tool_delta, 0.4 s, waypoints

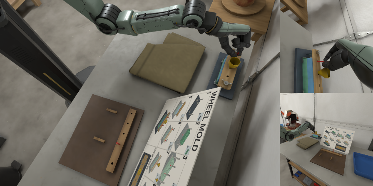R 332 603 423, 38 79 -49, 90 -20 38, 0, tips 20 46 149, 22 67 150, 8 53 78, -13 51 69. Base. Camera 714, -9 91 40, 99 10 0

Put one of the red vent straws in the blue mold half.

R503502498502490495500t501507498i501494498m500500501r500499501 B500500500
